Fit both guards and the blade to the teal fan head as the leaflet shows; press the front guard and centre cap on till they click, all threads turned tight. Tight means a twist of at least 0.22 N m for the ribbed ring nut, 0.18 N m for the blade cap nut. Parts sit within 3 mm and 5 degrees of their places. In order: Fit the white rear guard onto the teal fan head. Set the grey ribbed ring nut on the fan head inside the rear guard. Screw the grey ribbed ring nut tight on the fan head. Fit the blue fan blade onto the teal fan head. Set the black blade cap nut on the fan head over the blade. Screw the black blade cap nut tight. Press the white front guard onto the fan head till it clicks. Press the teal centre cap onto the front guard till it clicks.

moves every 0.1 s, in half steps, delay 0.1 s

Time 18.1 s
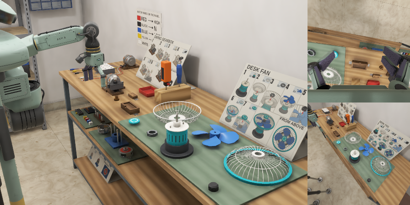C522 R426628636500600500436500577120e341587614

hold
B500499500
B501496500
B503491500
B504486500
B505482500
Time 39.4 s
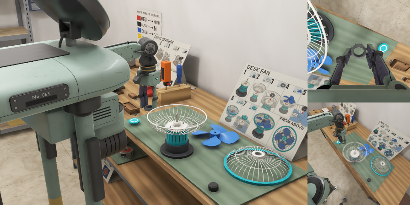C522 R489635594500600500416500555044e407590557

R538438445499402499500e527496515
R544456437497406500500e530494515
R549470431497408500500e534492516
R554482424500408500500e537492516
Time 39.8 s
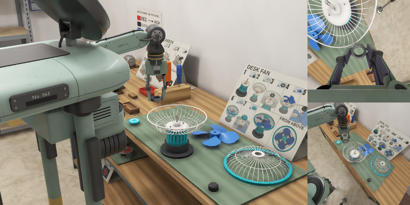C522 R498623582500600500401500485044e413586558

R553490421500408500500e539490515
R552498422499416499500e541486512
R554502424499422499500e546492516
R544506440499442499500e538494512
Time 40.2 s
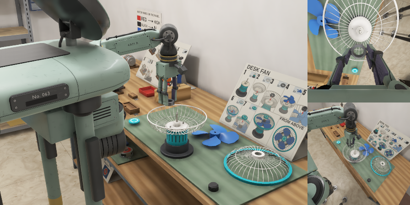C522 R508621567500600500426500433044e421583562

R532508455499460499500
R516504477499478499500
R505502491
hold
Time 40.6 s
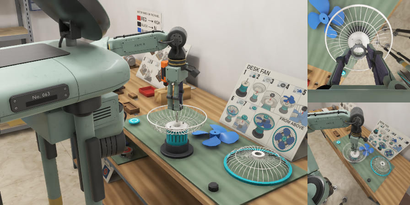C522 R516622557500600500452500412044e427580563

hold
R500514500496500496500
R500532500491500495500
R500544503493500496500
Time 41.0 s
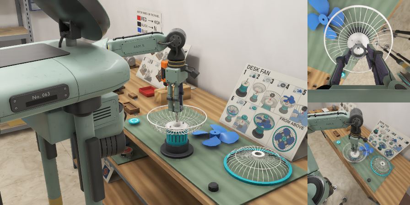C522 R516623557501600499452500413044e427582563

R500548503
R500546500
R500538500
R500528500
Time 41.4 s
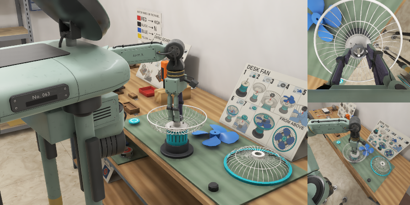C522 R516634557503600496452498413044e425588565

R500520500500508500500
R500512500500546500500
R500508500500586500500e515542522
R500508500500604500500e519546524
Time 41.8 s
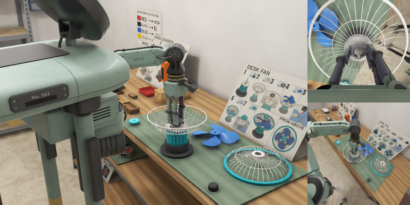C522 R516637557502600495433498426044e425591567

R500508500500610500500e517532517
R500508500500608500500e511506505
R500508500500608500500e507490498
R500508500500608500500e509500503
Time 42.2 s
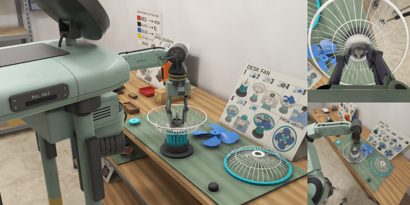C522 R516637557499600495401498488044e429597570

R501508501500606500500e509502503
R501508501500608500500e506494500
R501508501500608500500e504498501
R501508501500608500500e501492499
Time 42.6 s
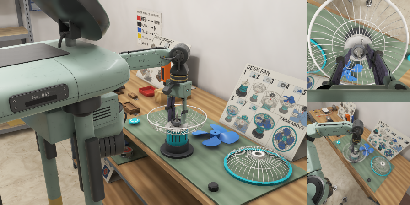C522 R516637557496600497422498563044e431595570

R501508501500606500500e501504501
R503508500500608500500e500502500
R503508500500610500500e500510503
R501508499500610500500e494504500
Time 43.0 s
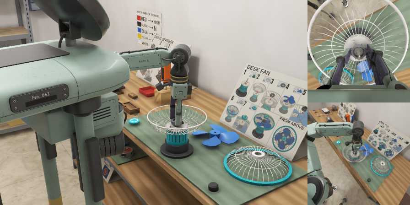C522 R515637557495600502502498600044e431594570

R501508499500608500500e492504500
R501508499500608500500e489500497
R501508499500610500500e490512502
R501508499499610499500e489512500
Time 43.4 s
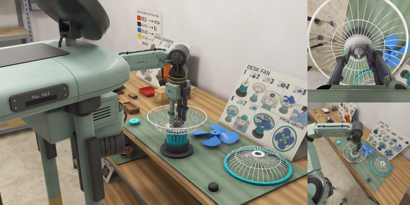C522 R515637557498600505567498574044e430595570

R501508499499610499500e490516502
R501508499500608500500e489510500
R501508499500608500500e487502496
R501508499499610499500e490510499
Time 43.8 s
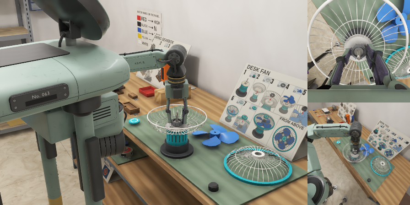C522 R516637557502600505600498493044e428597570

R500508497500610500500e490514502
R500508497500610500500e494518503
R500508497499608501500e497514503
R500508497499608501500e499514504
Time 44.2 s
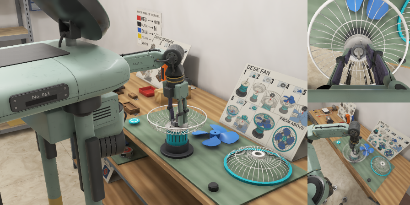C522 R516637557505600502563498423044e426599570

R499508499499604501500e504528510
R499508499499564501500e507528510
hold
hold
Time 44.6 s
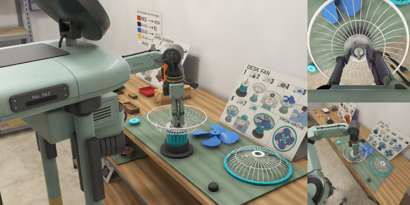C522 R516638557505600499510498401044e427603571

hold
R499504499
R499500499499502501511
hold
R500500500500500500500
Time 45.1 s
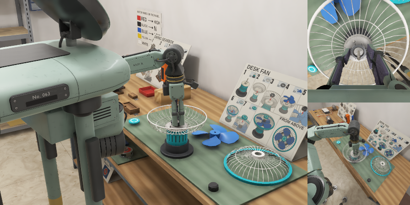C522 R516638557505600498509498400046e427603571

hold
R500500500500492500500
R500498500500456500500e493474490
R500498500500418500500
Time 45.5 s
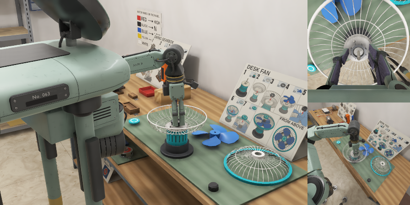C522 R516638557505600499516498401055e427603571

R500500500499402501500e490446479
R500502500499396501500
R500500500499394501500
R500500500499396501500e501474490
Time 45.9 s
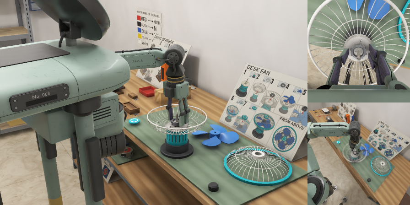C522 R516638557504600502578498438055e425592567

R499498501499396501500e507492498
R500500500500396500500e506494500
R500500500500396500500e506492500
R500500500499398501500e507490498
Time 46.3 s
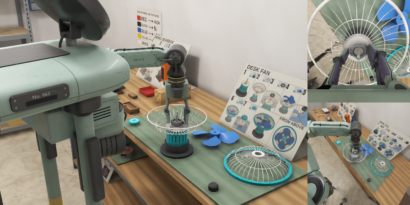C522 R516637557501600503600498503055e426588566

R500500500497398500500e509502503
R500500500499396499500e506504503
R500500500500396500500e503502503
R500500500500398500500e504504504
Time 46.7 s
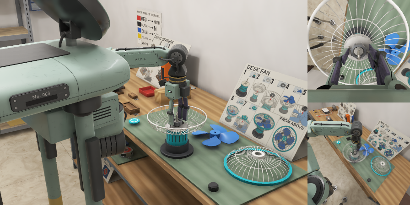C522 R516637557499600502561499579055e427588566

R501500499499396499500e501498499
R500500500499396499500e499498499
R500500500499396499500e497496497
R500500500499396499500e499504501
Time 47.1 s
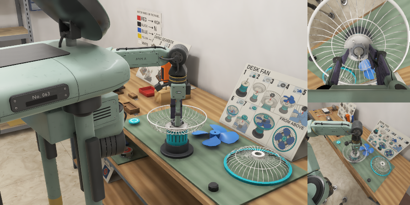C522 R516637557498600501489499599055e427588566

R500500500500394500500e497502500
R500500500500398500500e499504501
R500500500501398499500e497508503
R501500501501396499500e496500499
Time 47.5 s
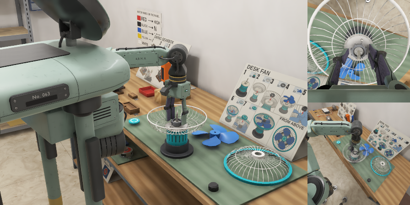C522 R516637557499600499422500562055e427588566

R500500500500396500500e499502501
R500500500500406500477
R500500500501440499500
R500500500
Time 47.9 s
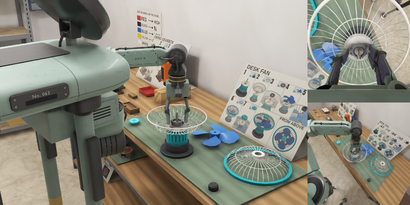C522 R516637557500600500400500495054e426587566

hold
hold
hold
hold
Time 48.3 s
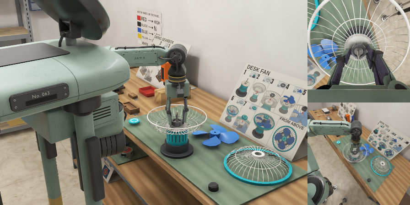C522 R516637557500600500400500491044e426586565

hold
R500502500500506500500
R500502500500544500500
R500502500500584500500
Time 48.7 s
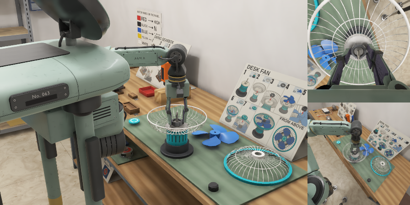C522 R516637557500600500400500497044e426586565

R500502500500600500500
R501502501500602500500e513542518
R501502501500602500500e506514506
R501502501500604500500e503506503
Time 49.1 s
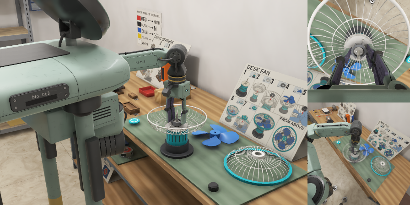C522 R516637557500600500419500558044e428596570

R500502500500606500500e503500500
R501502499500606500500e500494497
R501502499500602500500e500500500
R501502499500604500500e501502501
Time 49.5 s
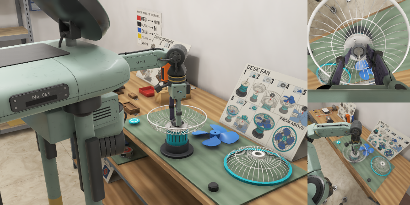C522 R516637557500600500493500600044e428596570

R501502499500606500500e503504503
R501502499500604500500e499496499
R501502499500602500500e501504501
R501502499500604500500e500500500
